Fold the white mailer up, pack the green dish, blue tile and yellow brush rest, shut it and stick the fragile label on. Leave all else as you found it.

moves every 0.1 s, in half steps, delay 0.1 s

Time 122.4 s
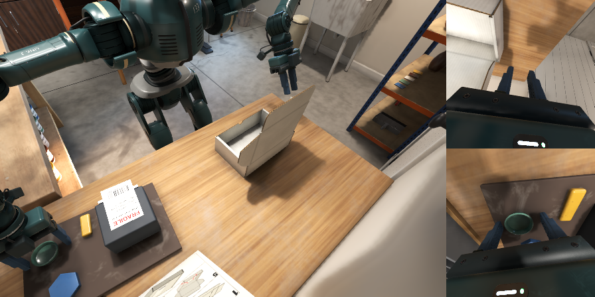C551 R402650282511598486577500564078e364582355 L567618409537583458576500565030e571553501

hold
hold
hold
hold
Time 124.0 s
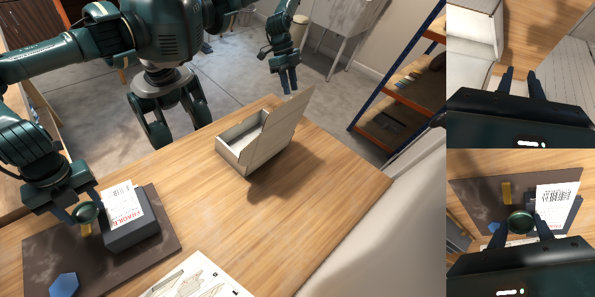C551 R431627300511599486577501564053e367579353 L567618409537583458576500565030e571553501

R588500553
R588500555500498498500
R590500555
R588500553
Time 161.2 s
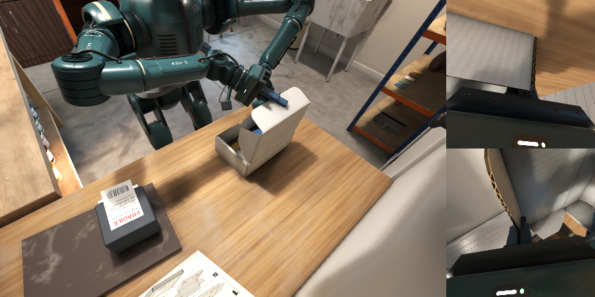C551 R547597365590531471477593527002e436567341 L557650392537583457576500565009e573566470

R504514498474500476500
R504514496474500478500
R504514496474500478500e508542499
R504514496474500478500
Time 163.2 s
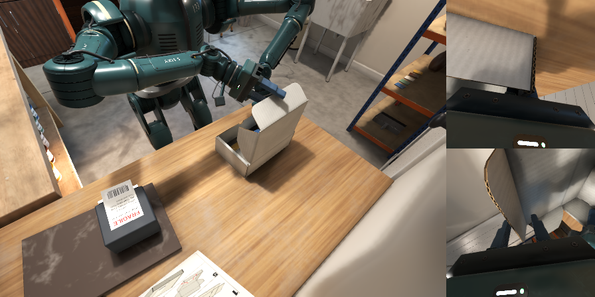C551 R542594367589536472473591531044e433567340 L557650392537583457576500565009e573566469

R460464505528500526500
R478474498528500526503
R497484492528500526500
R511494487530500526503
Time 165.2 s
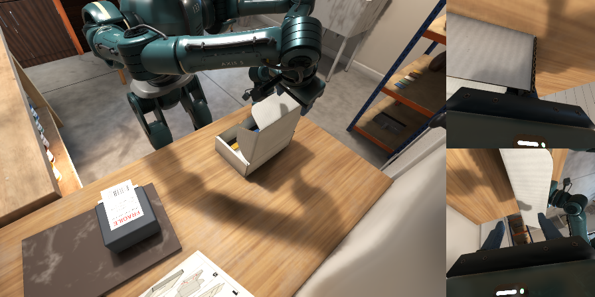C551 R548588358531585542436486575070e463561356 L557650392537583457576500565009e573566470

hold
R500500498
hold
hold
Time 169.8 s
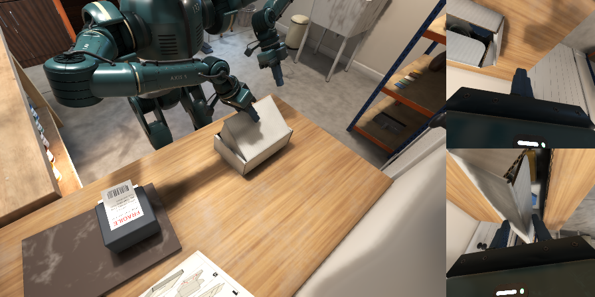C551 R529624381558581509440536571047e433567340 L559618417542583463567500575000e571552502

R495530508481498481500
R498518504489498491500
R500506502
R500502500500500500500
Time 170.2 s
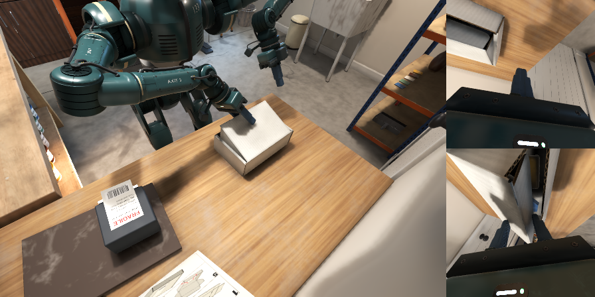C551 R527630382568573498445553565047e433572339 L559618417542583463567500575000e571552502

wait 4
L502500500
hold
hold
hold
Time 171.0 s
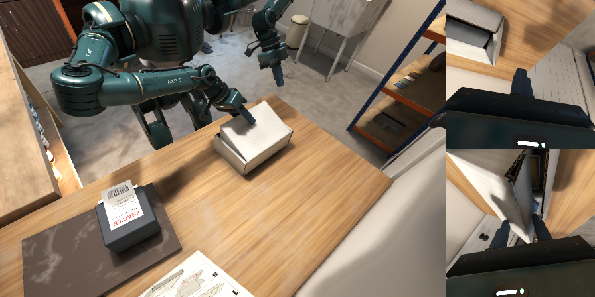C551 R527630382568573498445553564047e433572339 L560618417542583463567500575000e571552502

R498502502509500509506
R496504504517500517513
R494504506522500520500e502476504
R494502506524500520510
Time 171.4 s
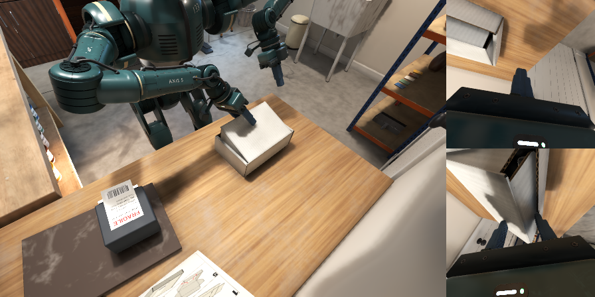C551 R527631383562578504441543569061e433570339 L560618417542583463567500575000e571552502

R494502506524500520500
R494502506524500522500
R494510506526500522500
R494520506524500520500
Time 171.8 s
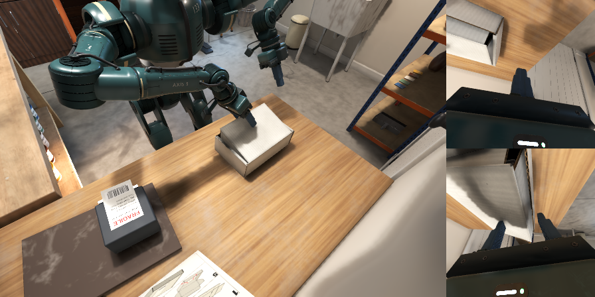C551 R526630384549585519436520574068e434568340 L560618417542583463567500575000e571552502

R494528506517500515500
R496528504511500509500
R498518502
hold
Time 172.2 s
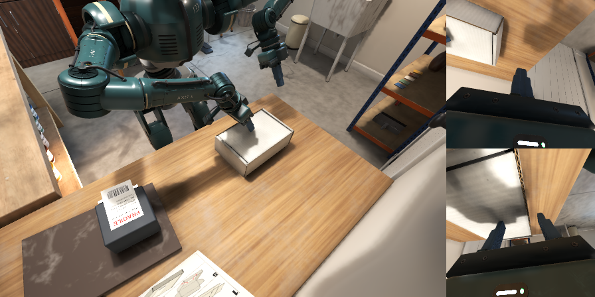C551 R525635385541586529435506576068e436573339 L560618417542583463567500575000e571552502

hold
R498484500500500502491
R498462500500500502482
R502448500e494472502
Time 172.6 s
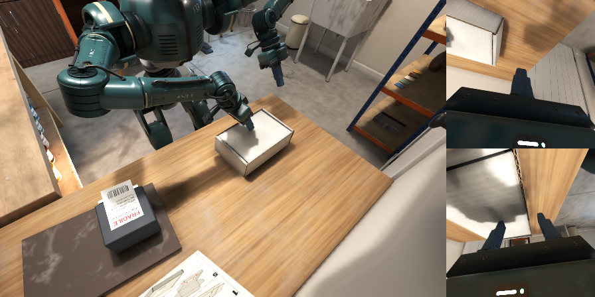C551 R525633385541587529435505576063e436573339 L560618417542583463567500575000e571552502

R502452500e494472502
R502470500
hold
hold
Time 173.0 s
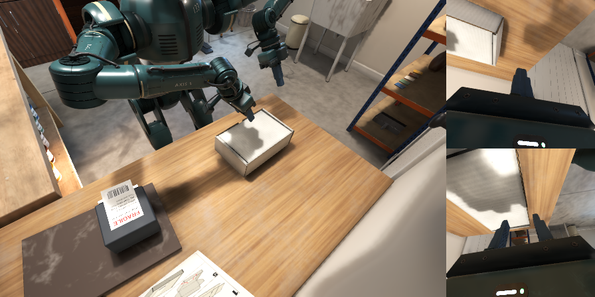C551 R525625385541587529435505576050e435568340 L560618417542583463567500575000e571552502

hold
R500500500 B496502498
B485506491
B470511483
B459516477
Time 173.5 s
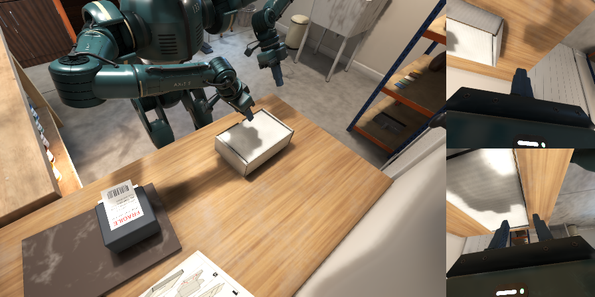C551 R523625386541587529436505577050e432568343 L558618418541583463567500574000e570552503

B455518475
B459516477
B469512482
B484506490
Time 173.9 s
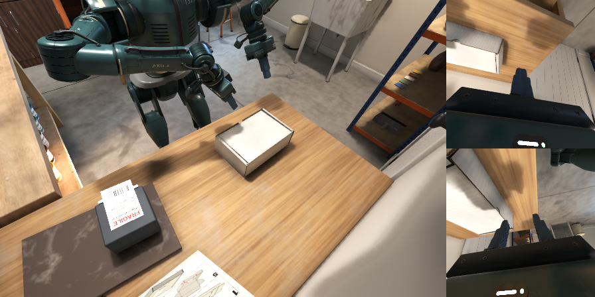C551 R510624401543587525442505581050e417568363 L548617430539583459572500569000e566552513

L502502498
hold
hold
hold
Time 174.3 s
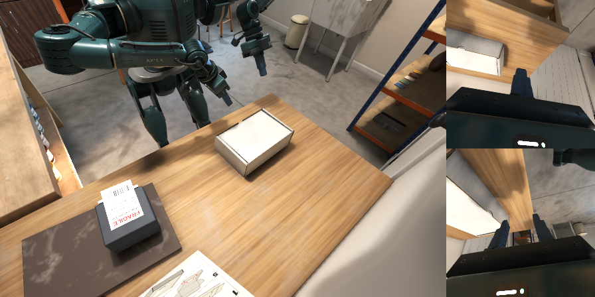C551 R508625403544587525443505582050e413568368 L546618432538583459574500568000e565552515

hold
hold
R487496483494502498500
R471490462486504497496
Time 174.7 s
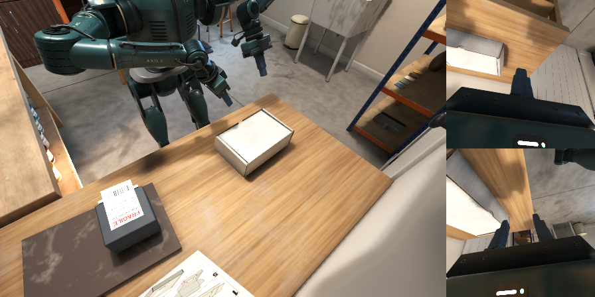C551 R508625403544587525443505582050e414568367 L546618432538583459574500568000e565552515

R455484437478508496500
R442480420470510496497e424476502
R435478413467510494500e420476508
R435478411467510494496
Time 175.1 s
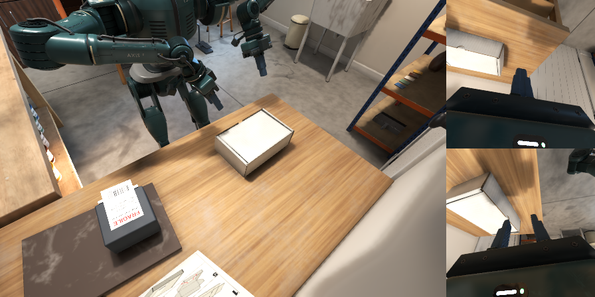C551 R498621390547588508448520583043e401564367 L546618432538583459574500568000e565552515

R433478411465510495500
R431480411465510495497
R429484415465512495500
R426490417466512497500e420514524
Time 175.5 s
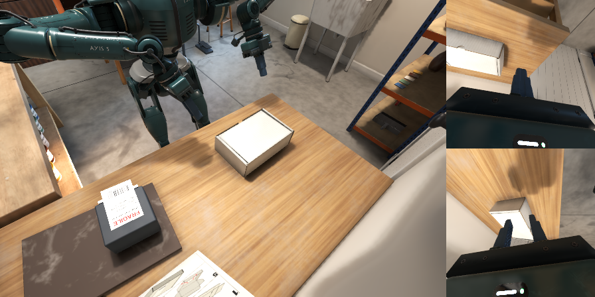C551 R483617371551584482456544578036e382564370 L546618432538583459574500568000e565552515

R424494418468512496500e418522528
R422500420465510495500e418538532
R418508426465510495500e419546538
R416512428465512495500e421542546
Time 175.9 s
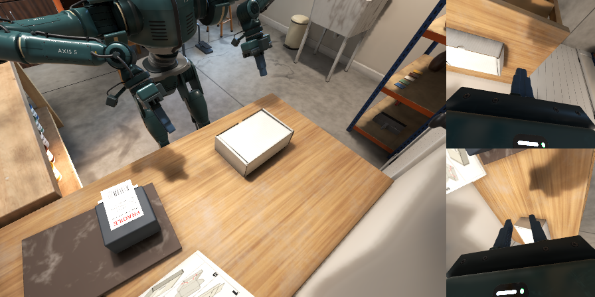C551 R466615353552574457464565567036e364570376 L546618432538583459574500568000e565552515

R414514430465512495500
R415512434467510494500
R415514434467510494500
R419516436467510494500
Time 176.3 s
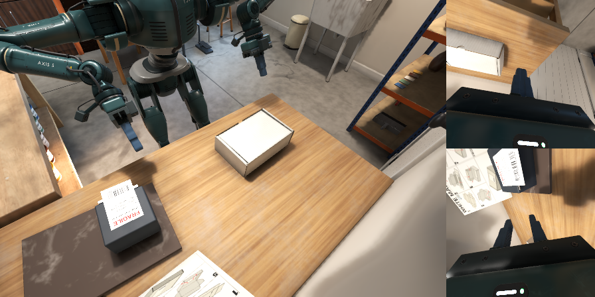C551 R448618337550557435473582551036e347580388 L546618432538583459574500568000e565553515

R436512451474508496500
R455506465482506497500
R477504482
R494502494498502500500
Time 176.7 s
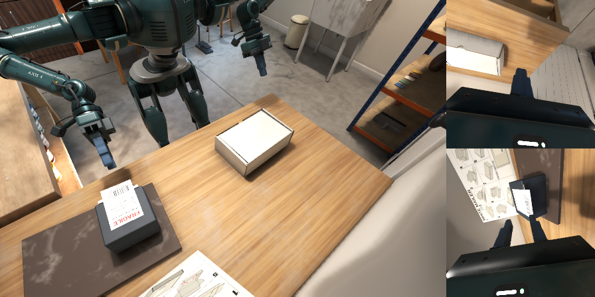C551 R433621326548541423478591535036e339585397 L546618432538583459574500568000e565553515

hold
hold
R502512496494500494500
R503526492485500491500
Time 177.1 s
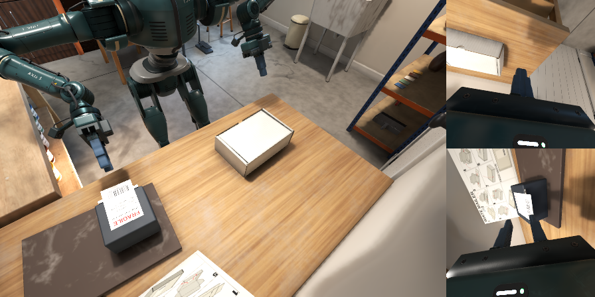C551 R432621325547541422479591535036e339586397 L546618432538583459574500568000e565553515

R507536485483500489500
R511538483483500489500
R514528479487500491500
R518518477494500494500
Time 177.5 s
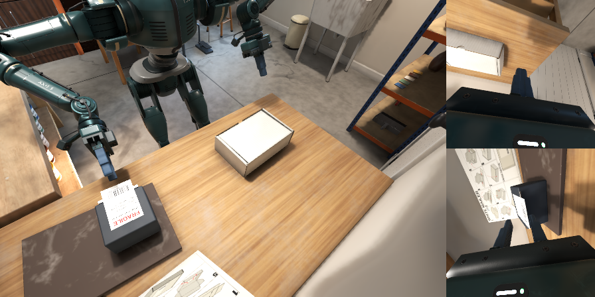C551 R434628322549528417486596524036e342585393 L546618432538583459574500568000e565553515

R516512475
R514508477e519502483 Le502500500
R509504487
hold
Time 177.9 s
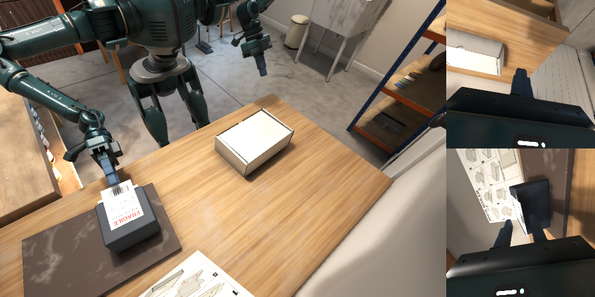C551 R437631317550524417488597521036e348584387 L546618432538583459574500568000e565553515

hold
hold
R498500498500500500464
hold
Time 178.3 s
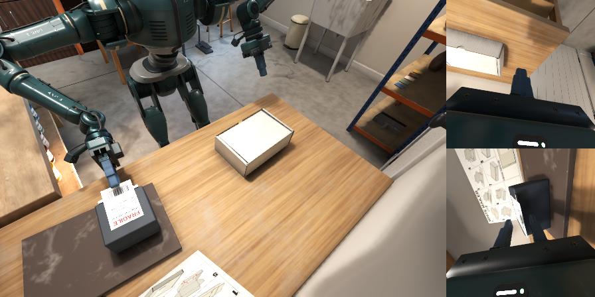C551 R437632316550524417488597521036e348584386 L546618432538583459574500568000e565553515

R500500500
hold
hold
hold
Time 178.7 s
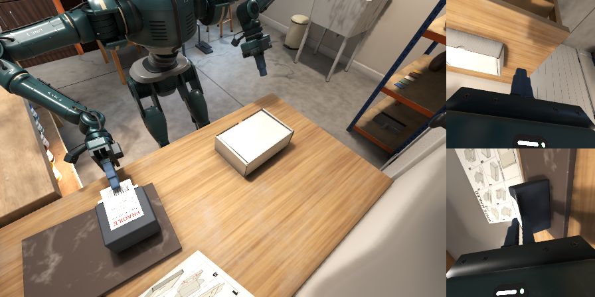C551 R437631316549524417488597521004e348584387 L546618432538583459574500568000e565553515

R500498500
R500488500
R500472500
R500456500
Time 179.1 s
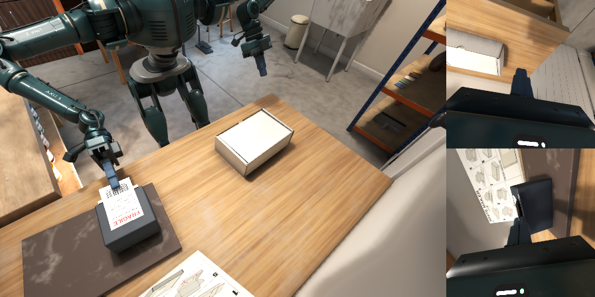C551 R437629316550524417488597521000e348584387 L546618432538583459574500568000e565553515

R504446504
R533452512498498500500
R566466523496496498500
R587484531496496498500
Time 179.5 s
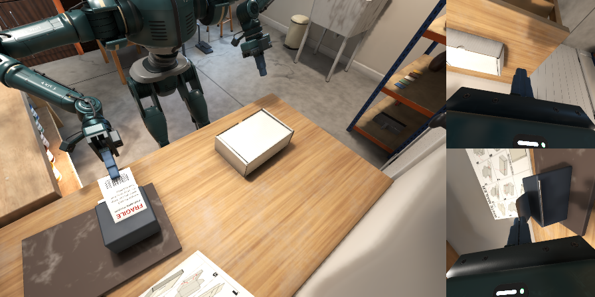C551 R442619318551523417488597520000e347583388 L545618432538583459574500568000e565553515

R597494537496496496500e570492443 L500500496
R601500538498496496500e584492443 L503498482500502504500
R601502540496496496500e590496449 L505498462503504508500
R598502543496496496500e593502453 L507496435503506512500
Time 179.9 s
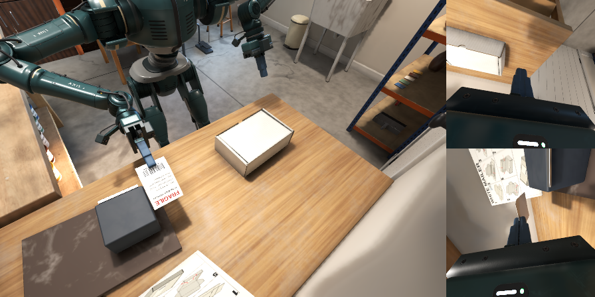C551 R464618326554520418489598517000e362581376 L546617429536584459574501567000e565552514

R596504547498494496500e595504461 L508494415503506514500
R594504553496494496500e598506468 L509492405505508516500
R591504557496496498500 L511492403505508518500
R587506562498496498500 L511492403503508518500
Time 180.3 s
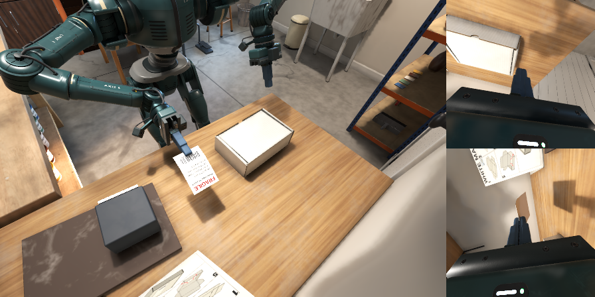C551 R485618337557516419491599513000e383582367 L548616410524589461577507563000e564551501

R583508566496494496500e594516491 L508490401503508518500
R578512572496494496500e596520499 L508490401503508518500
R576512576496494496500e593524505 L509492403503508518500
R572512579498496496500e593528513 L499498404503508516500
